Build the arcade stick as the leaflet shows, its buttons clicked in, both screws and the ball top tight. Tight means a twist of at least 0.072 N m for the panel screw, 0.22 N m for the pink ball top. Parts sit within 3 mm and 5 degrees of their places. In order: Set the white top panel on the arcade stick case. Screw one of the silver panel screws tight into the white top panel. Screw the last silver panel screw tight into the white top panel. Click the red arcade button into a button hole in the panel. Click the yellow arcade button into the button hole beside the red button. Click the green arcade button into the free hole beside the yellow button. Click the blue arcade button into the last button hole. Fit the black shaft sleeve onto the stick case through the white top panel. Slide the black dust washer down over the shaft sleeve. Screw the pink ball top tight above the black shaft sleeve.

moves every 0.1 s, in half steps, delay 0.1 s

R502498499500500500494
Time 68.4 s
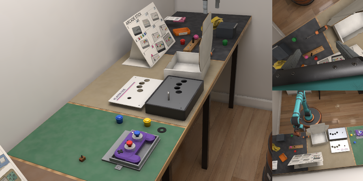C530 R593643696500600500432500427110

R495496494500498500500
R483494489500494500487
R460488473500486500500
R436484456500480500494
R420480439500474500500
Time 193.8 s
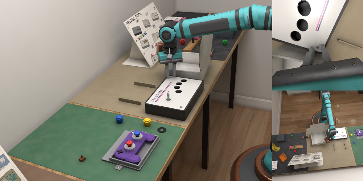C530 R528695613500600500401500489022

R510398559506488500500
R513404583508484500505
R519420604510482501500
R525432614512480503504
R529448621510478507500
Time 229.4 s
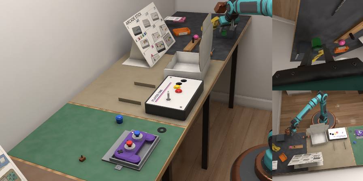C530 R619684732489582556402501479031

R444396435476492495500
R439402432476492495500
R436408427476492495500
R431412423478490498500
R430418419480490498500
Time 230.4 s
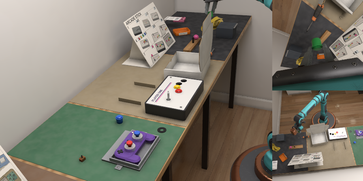C530 R589646699489596527406499467031

R418466398494494500500
R418476396496494501500
R417486394498494501500
R419494394502494501500
R421502395504492501500
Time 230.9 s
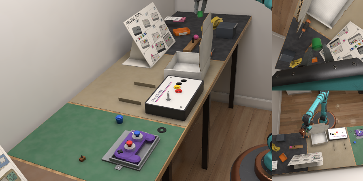C530 R570639676489597523407498462031

R423506394506492502500
R426512392508492502500
R426518392510492501500
R427522393510490501500
R429526393510490501500
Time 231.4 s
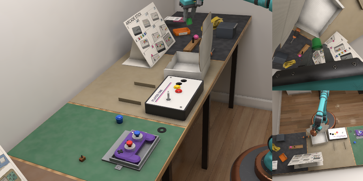C530 R552642653487595528410501457031

R434532393512490503500
R438534392513490504500
R442540393513488504500
R444546394513488504500
R450552393513486506500
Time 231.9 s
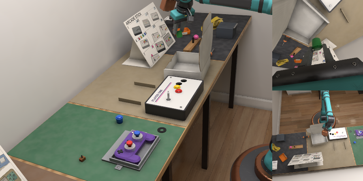C530 R537650629483591537414505450031

R457558393514486508500
R468568399516484511500
R481578403515484513500
R500588415514482517500
R517596428513482519500
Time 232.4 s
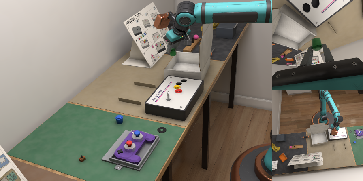C530 R529665606473585546419506441031

R530604448511484520500
R533606466507488519500
R526588483502492513500
R515562492502496507500
R507532498
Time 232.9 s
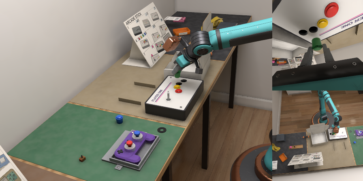C530 R534687597457577548425500434031

R502512499
hold
hold
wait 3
R504498501
hold
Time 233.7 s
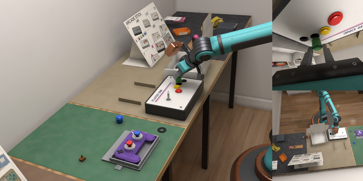C530 R534690597457576548425500433031

hold
hold
R503508497
R505516497
R505522497
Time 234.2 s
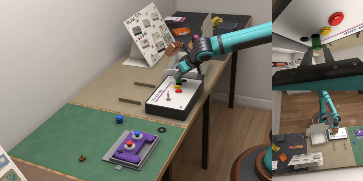C530 R535691597457577548425500434031

R502520499
R501520498
R502520499
R502512499
R502504499
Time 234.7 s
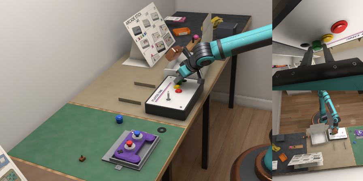C530 R535696597457576548425500434031

hold
hold
R502498499500500500510
R502498499500500500508
hold
hold
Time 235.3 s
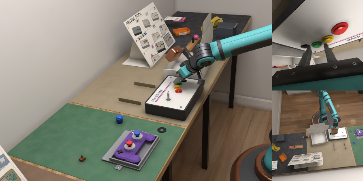C530 R535696596457577548425500433039

R500494500
R499486502
R499484502500500500461
hold
hold
hold
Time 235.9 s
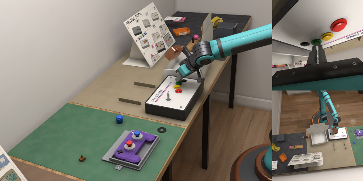C530 R535694597457577548425500433000

R502500501
R500506500
R499512502
R499516502
R499518504
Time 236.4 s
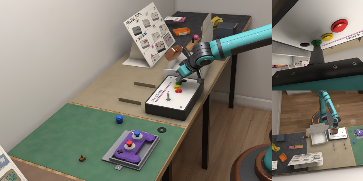C530 R535695597457576548425500433000

R497524503
R496524505
hold
hold
R499508504
R498492499497498497510
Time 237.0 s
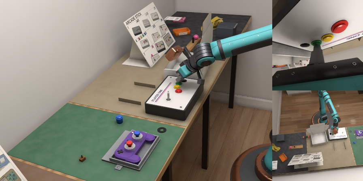C530 R535696597457576549425500433000

R494472492496492493507
R485454481497484491503
R474458467496474486500
R461474461495466482507
R454490459493462481500
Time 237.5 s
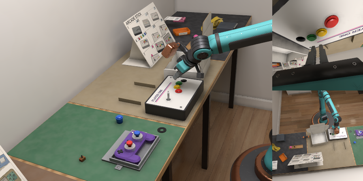C530 R530689593457581540436504424018

R449498460493460481506
R452498459492458485500
R449498460492458485505
R450496458491458487500
R448496457491458489505
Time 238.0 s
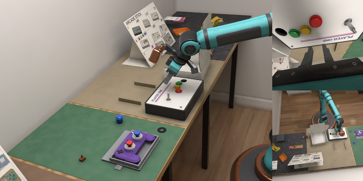C530 R518689584459589521464506407029

R448494457492456491500
R446496457492456493505
R446496457491456495500
R447496455490458497503
R446498457490456497500
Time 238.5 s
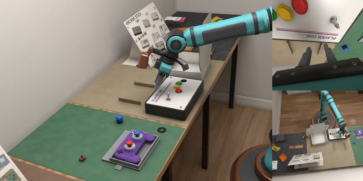C530 R505689574460592502498501400042

R446498457490456499503
R446502457489456501500
R449504456491456503503
R447504455490456505500
R446506457489458507500
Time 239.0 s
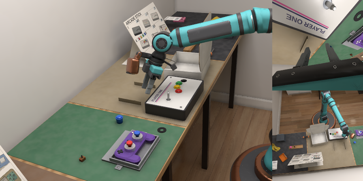C530 R493690564462591482532494406048

R446504457489458509500
R450506458488458511504
R450506458488458511500
R451506460488458513500
R451504460489460516500
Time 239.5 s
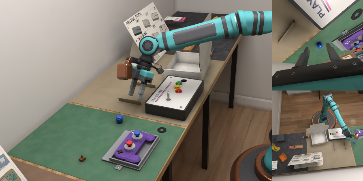C530 R480692554465586462562491422052

R453502463489460517500
R453502461489460517500
R453504463486460519500
R455512462485462521500
R458518465487466521500
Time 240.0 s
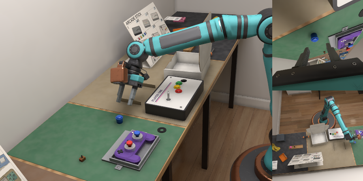C530 R469693546468577444584495446052

R471530472491476516500
R482532482
R496524493497496503500
hold
hold
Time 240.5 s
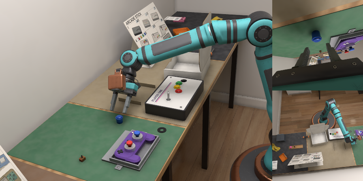C530 R464699542469572437590500456052

hold
hold
R501512496
R502526494
R500536492
R500532494502500501500
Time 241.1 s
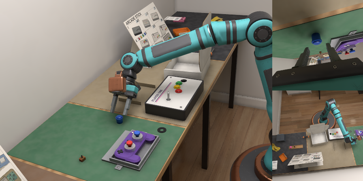C530 R464703541469572438589500455052

R502520494
hold
hold
R504498501500500500496
R502498501
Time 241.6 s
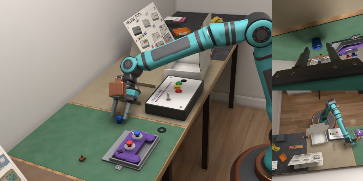C530 R464706540469572438590500455048

R502498501500500500496
hold
R502496501500500500496
hold
R502496501500500500496
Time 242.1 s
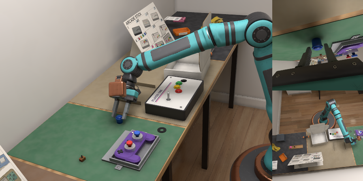C530 R464706541469572438590500455040

hold
R504496499500500500496
hold
R504498499500500500496
R502498501
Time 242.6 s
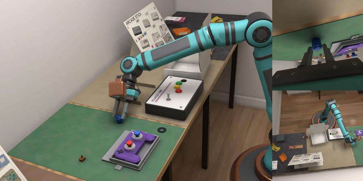C530 R464706541469572438590500455031

R502498501500500500496
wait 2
R502482501
R505464504501504498500
R513444512503512488500
R524436524508524481500
R530438532509530476500
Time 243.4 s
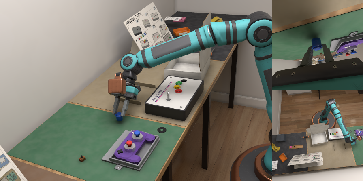C530 R465701542470574440587496452031

R533446535512534474500
R533458535512536474500
R536462534512538474500
R538468534513538477500
R540470535513538479500
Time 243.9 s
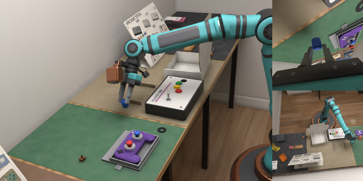C530 R472690550471585455569485429031

R541472537512538481500
R543474538511540483500
R545476538513540483500
R547478537513540485500
R547480537515542486500
